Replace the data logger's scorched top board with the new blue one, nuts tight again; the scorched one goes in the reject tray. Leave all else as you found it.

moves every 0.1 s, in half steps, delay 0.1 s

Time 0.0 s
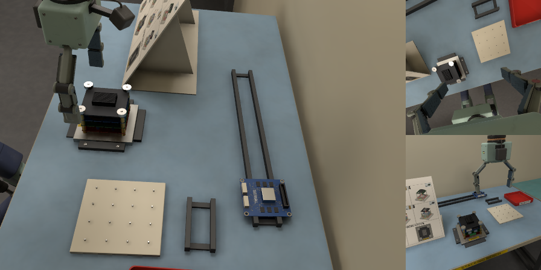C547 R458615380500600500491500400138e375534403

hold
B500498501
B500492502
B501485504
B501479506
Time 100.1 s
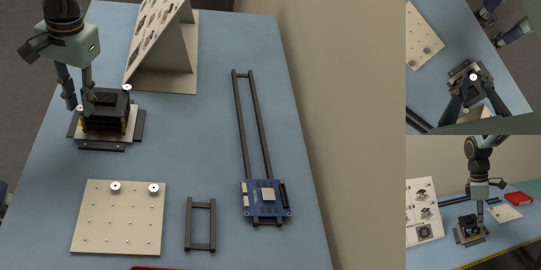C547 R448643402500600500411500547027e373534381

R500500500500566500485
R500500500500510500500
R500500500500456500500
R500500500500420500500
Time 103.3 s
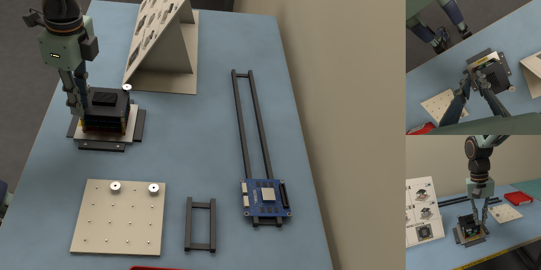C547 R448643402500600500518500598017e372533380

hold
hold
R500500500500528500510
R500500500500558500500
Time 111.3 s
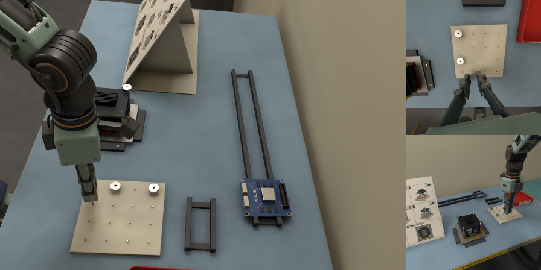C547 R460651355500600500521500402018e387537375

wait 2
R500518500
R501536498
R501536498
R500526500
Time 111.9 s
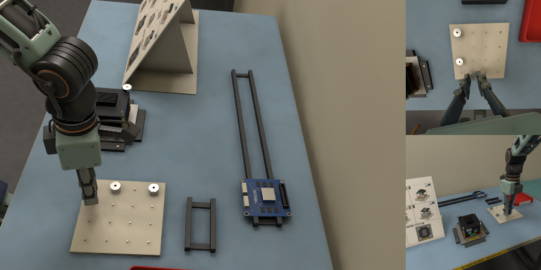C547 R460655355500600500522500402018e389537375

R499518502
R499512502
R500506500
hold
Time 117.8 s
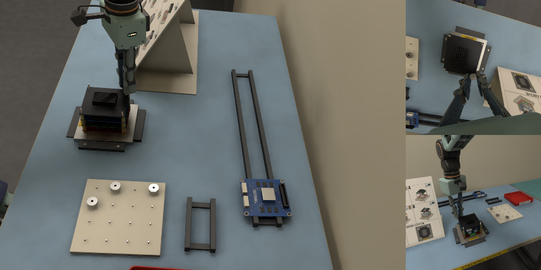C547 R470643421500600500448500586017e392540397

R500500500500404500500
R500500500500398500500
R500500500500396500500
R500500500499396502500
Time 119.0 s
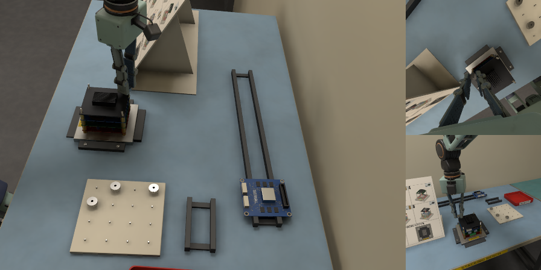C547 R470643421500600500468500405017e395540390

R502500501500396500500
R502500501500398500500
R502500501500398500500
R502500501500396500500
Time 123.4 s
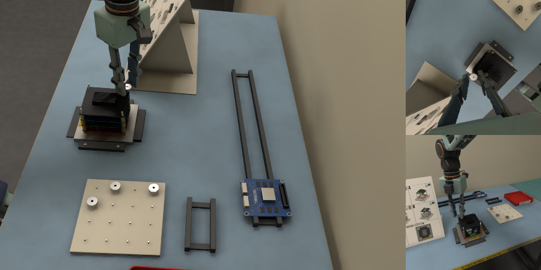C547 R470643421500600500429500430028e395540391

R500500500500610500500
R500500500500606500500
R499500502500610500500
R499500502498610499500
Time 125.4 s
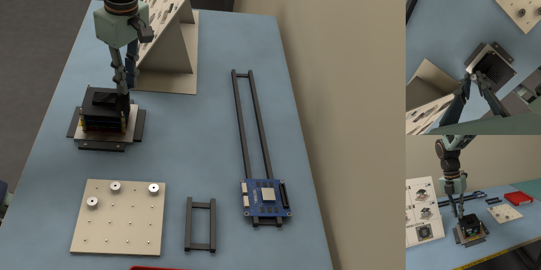C547 R470643421500600500450500413017e395540391

R502500501500392500500
R502500501499390502500
R502500501499390502500
R502500501500392500500
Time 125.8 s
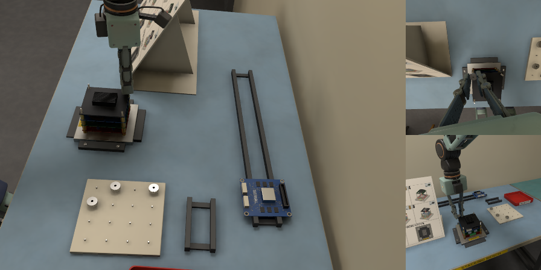C547 R470643421500600500531500405017e396540388

R502500501502390501500
R502500501502388501500
R502500501500390500500
R502500501501392498500
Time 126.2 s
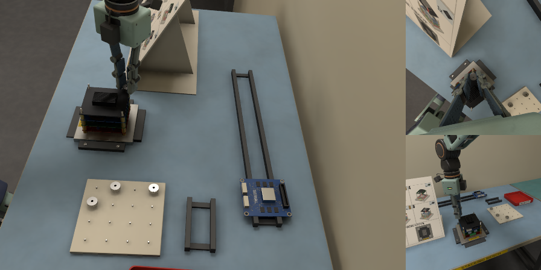C547 R470643421500600500591500459017e397541385

R500500503500392500500
R500500503500390500500
R500500503502390501500
R499500502502390501500
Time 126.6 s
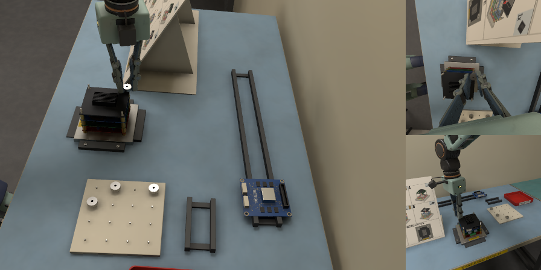C547 R470643421500600499592500539017e398541382

R499500502500392500500
R499500502500390500500
R499500502502394501500
R499500502502408501500
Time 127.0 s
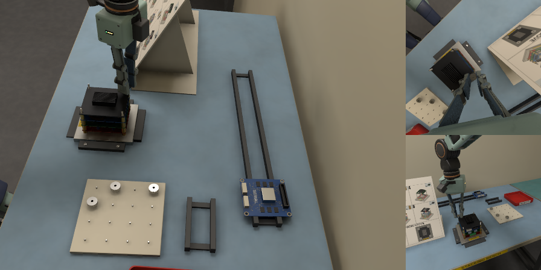C547 R470643421500600499532500595017e400541379

R500500500500426500500
R500500500500458500500
hold
hold
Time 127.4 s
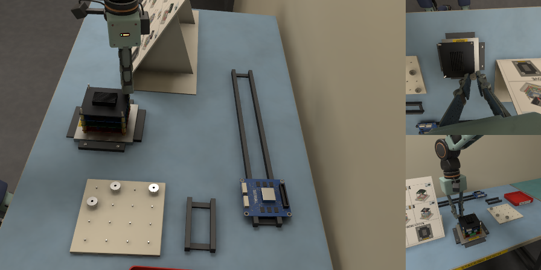C547 R470643421500600500480500598017e401542376

R500500500502530501510
R500500500500562500500
R500500500500586500500
R499500502500602500500
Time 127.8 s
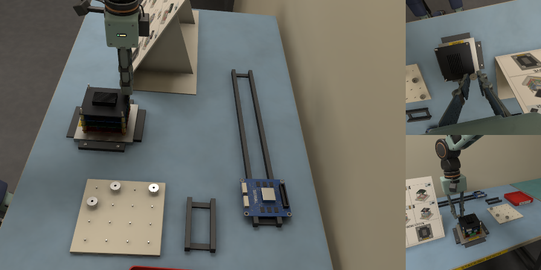C547 R470643421500600500501500600027e401542377

R500500500500610500500
R500500500500610500500
R500500500500610500500
R500500500500610500500
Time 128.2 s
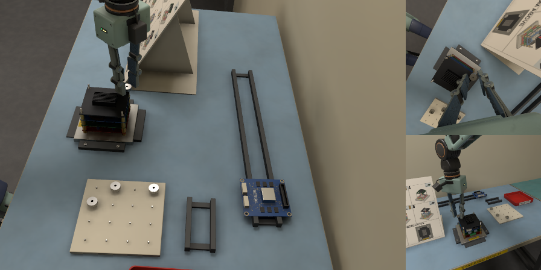C547 R470643421500600500572500569027e399541381

R500500500500610500500
R500500500500606500500
R500500500500608500500
R500500500500608500500
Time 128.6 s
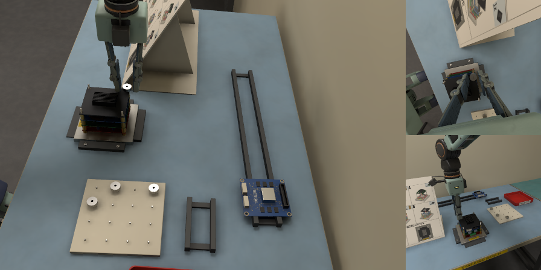C547 R470643421500600500600500493027e397541384

R500500500500608500500
R500500500500608500500
R500500500500610500500
R500500500500608500500
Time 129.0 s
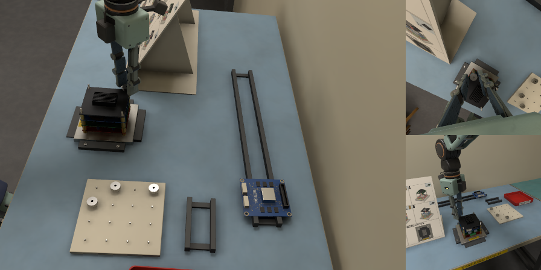C547 R470643421500600500562500421027e396540387

R500500500500608500500
R500498500500608500500
R500498500500610500500
R500500500500608500500
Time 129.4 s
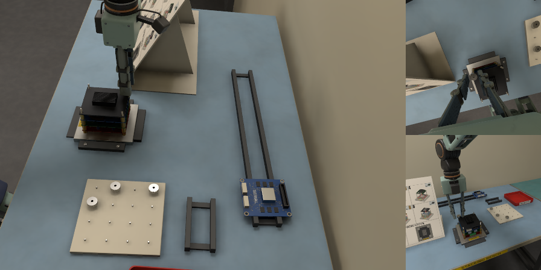C547 R470643421500600500483500401027e395540390

R500502500500608500500
R500500500500608500500
R500500500500608500500
R500500500500608500500
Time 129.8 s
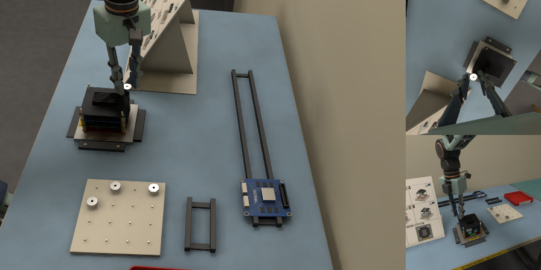C547 R470643421500600500416500446027e394540392

R500500500500610500500
R500500500500610500500
R498500499500610500500
R500500500500608500500
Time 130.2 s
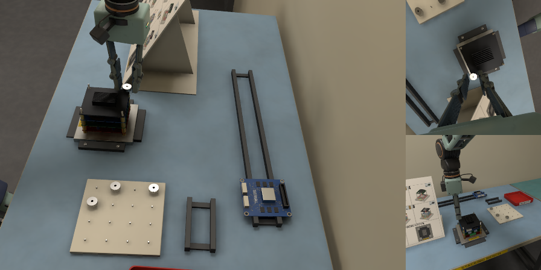C547 R470643421500600500403500525027e393540395

R500500500498592499500
R500500500498568499485
R500500500500512500500
R500500500500454500500
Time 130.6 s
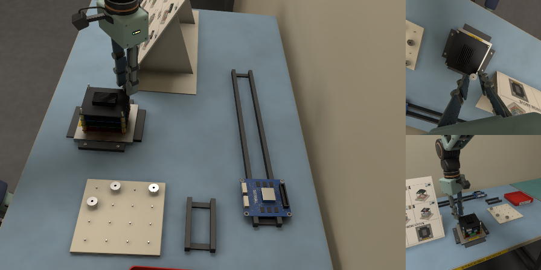C547 R470643421500600500442500581027e392540397

R500500500500416500500
R500500500500398500500
R500500500500392500493
R500500500500392500500
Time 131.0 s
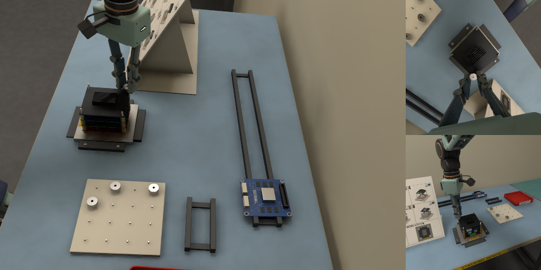C547 R470643421500600500408500539018e393540395

R500500500500390500500
R500500500500392500500
R500500500499390502500
R500500500499390502500
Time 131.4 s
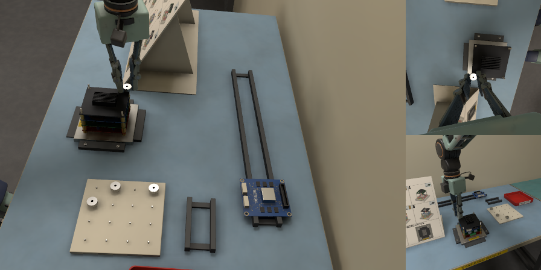C547 R470643421501600500409501459018e393540392

R500500500500390500500
R500500500502390501500
R500500500500390500500
R500500500500392500500
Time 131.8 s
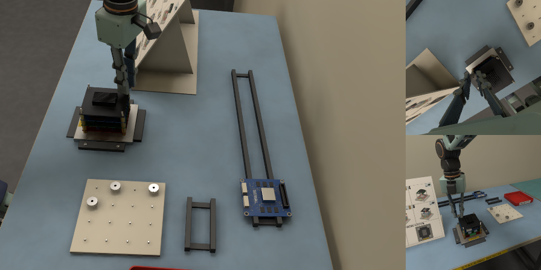C547 R470643421500600500470500405018e395540390

R502500501500392500500
R502500501499390502500
R502500501500390500500
R502500501500392500500
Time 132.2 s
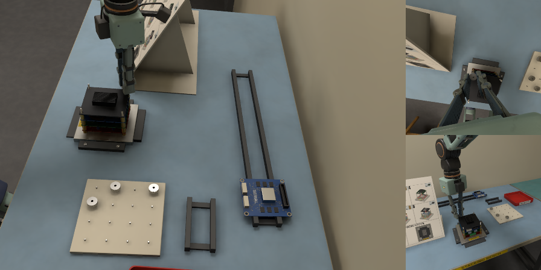C547 R470643421500600500550500413018e396540387

R502500501500390500500
R502500501500392500500
R500500500500392500500
R500500500500390500500
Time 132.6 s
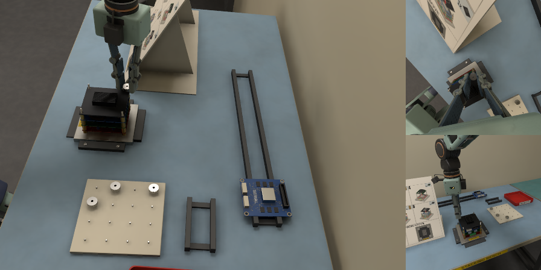C547 R470643421500600500598500478018e397540385

R500500500500392500500
R502500501502392501500
R500500500502390501500
R499500502500390500500
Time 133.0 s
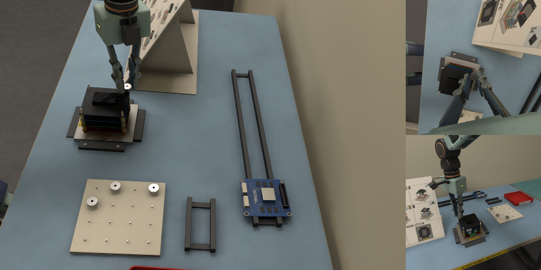C547 R470643421500600500582500557018e399541382

R499500502500390500500
R499500502500392500500
R500500500500408500500
R500500500500428500500
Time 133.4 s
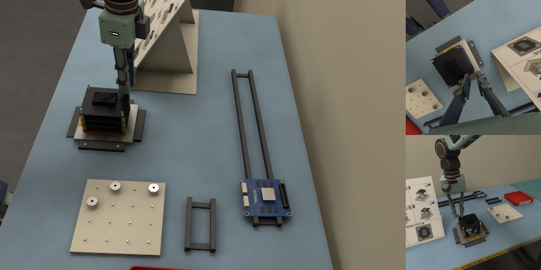C547 R470643421500600500513500599018e400542378

R500500500500458500500
hold
hold
R500500500500530500510
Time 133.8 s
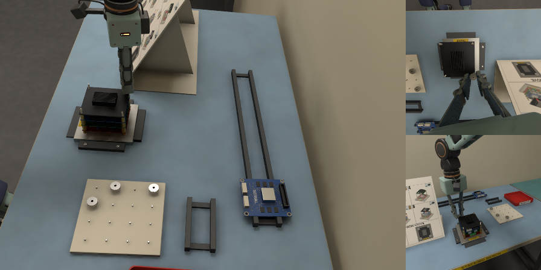C547 R470643421500600500478500598018e401542377

R500500500500564500500
R500500500500588500500
R500500500500600500500
R500500500500608500500
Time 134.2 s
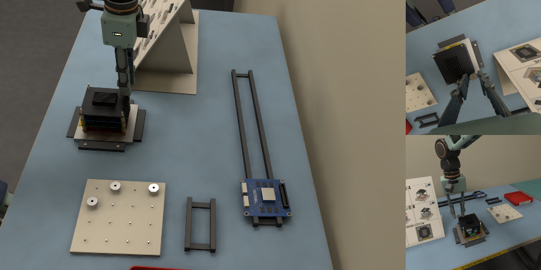C547 R470643421500600500519500598028e400541379

R500500500500610500500
R500500500500610500500
R500500500500608500500
R500500500500608500500
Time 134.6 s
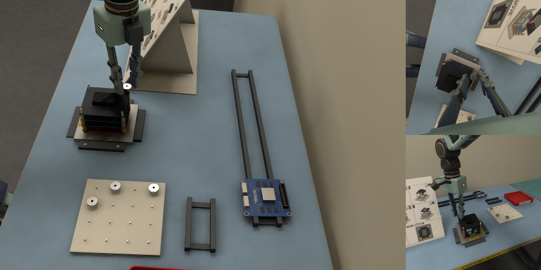C547 R470643421500600500585500552028e398541382

R500500500500610500500
R500500500500610500500
R500500500500610500500
R500500500500608500500
